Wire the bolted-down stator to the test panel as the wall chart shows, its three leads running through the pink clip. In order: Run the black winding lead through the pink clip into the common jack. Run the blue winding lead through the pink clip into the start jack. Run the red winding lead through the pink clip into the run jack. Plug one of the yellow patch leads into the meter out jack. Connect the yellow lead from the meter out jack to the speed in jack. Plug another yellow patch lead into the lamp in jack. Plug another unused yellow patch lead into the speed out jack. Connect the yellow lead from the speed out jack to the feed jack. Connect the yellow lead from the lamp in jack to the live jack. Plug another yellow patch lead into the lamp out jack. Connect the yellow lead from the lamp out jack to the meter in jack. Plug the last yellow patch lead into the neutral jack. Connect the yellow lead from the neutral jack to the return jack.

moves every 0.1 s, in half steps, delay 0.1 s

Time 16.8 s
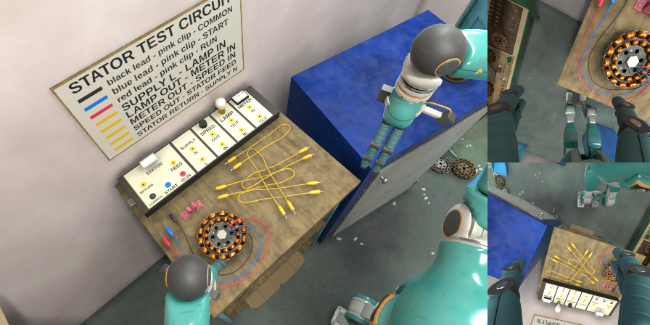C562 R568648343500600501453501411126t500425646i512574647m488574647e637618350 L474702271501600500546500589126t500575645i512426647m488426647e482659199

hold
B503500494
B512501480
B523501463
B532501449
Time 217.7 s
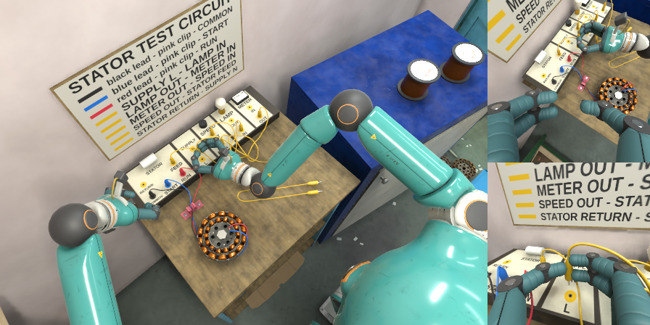C562 R458712372417512555555498584003t500489630i512508630m488510630e555653362 L435683319514586549594504467029t500524630i512477631m488478631e454659226

hold
hold
hold
hold
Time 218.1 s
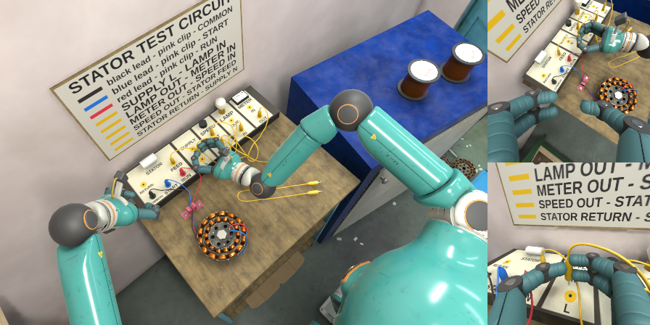C562 R458712372417512555555498584003t500489630i512508630m488510630e555653362 L435683319514586549594504467029t500524630i512477631m488478631e454659226

hold
hold
hold
hold
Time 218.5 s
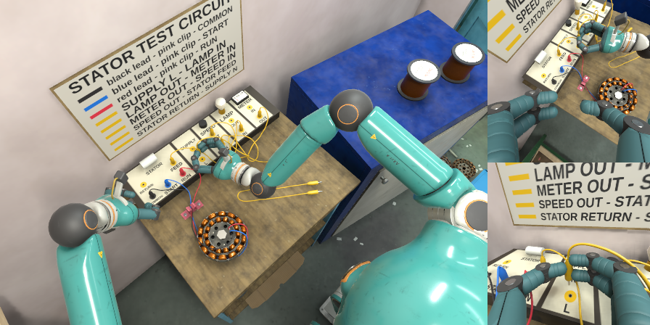C562 R458712372417512555555498584003t500489630i512508630m488510630e555653362 L435683319514586549594504467029t500524630i512477631m488478631e454659226

hold
hold
hold
hold
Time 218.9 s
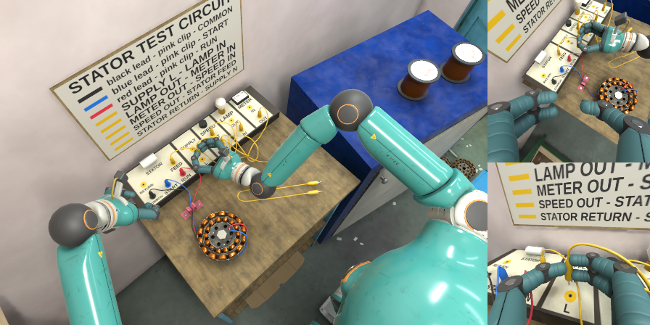C562 R458712372417512555555498584003t500489630i512508630m488510630e555653362 L435683319514586549594504467029t500524630i512477631m488478631e454659226

hold
hold
hold
R501506498
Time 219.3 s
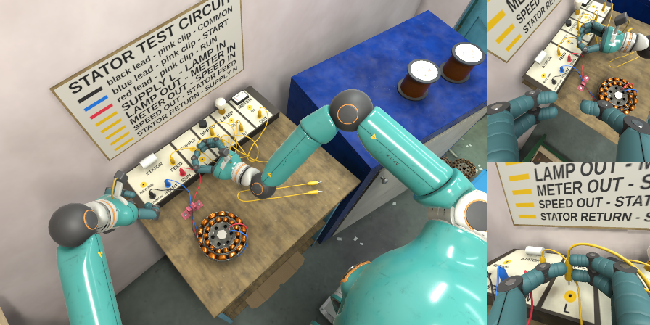C562 R458712372417512555555498584003t500489630i512508630m488510630e555653362 L435683319514586549594504467029t500524630i512477631m488478631e454659226

R503514499
R503520499501500498500
R502520501e504520511
R502518501e505524513
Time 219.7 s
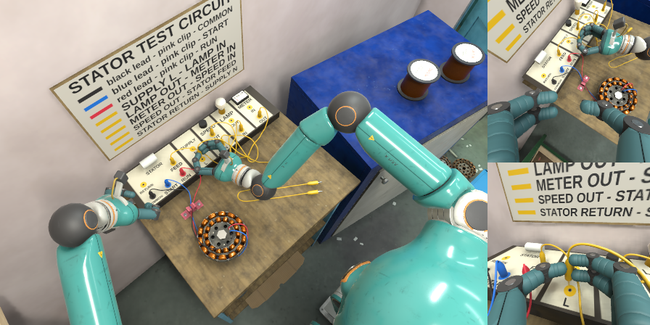C562 R458715372417512555555497584003t500489630i512508630m488510630e554655362 L435683319514586549594504467029t500524630i512477631m488478631e454659226

R502518501e502524510
R500512500
R501514498
hold
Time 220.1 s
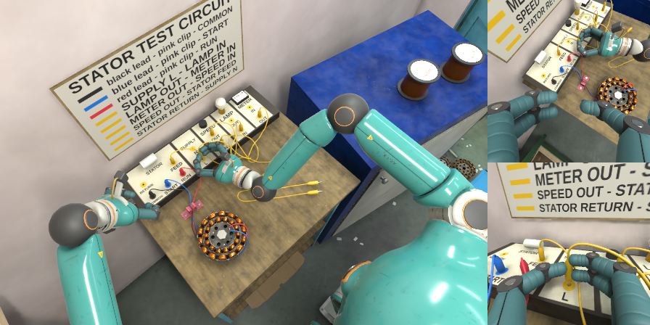C562 R458718372417512555555497584003t500489630i512508631m488510630e555659364 L435682319514586549594504467029t500524630i512477631m488478631e455658226

hold
hold
R501512498
R503516499
R503524499
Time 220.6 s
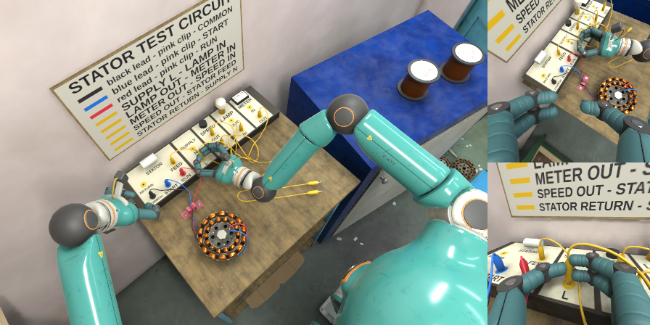C562 R458718372417512555555497583003t500489630i512508631m488510630e554660364 L435683319514586549594504467029t500524630i512477631m488478631e455659226

R503526499
R503534499
R503538499
hold
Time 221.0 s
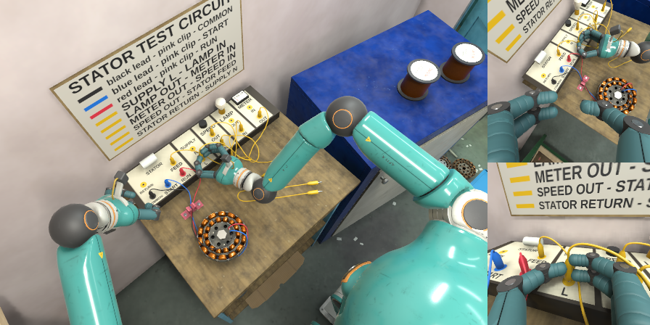C562 R459721372417510555555497583003t500489630i512508630m488510630e554662364 L435682319514586549594504467029t500524630i512477631m488478631e455658226

hold
R501520498
R501510498
R501504498497498496500
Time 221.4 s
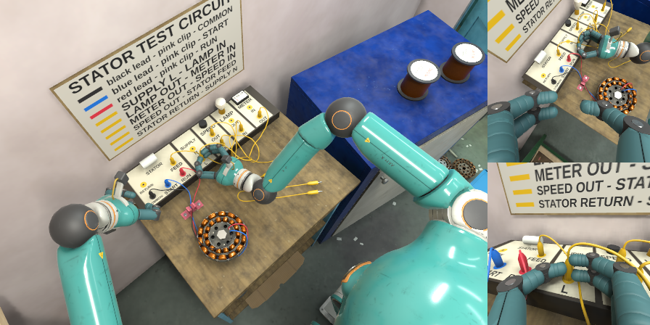C562 R459721372417511555555497583003t500489630i512508631m488510630e554662364 L435682319514586549594504467029t500524630i512477631m488478631e455659226

R500498500
R500500500
R500502500
hold
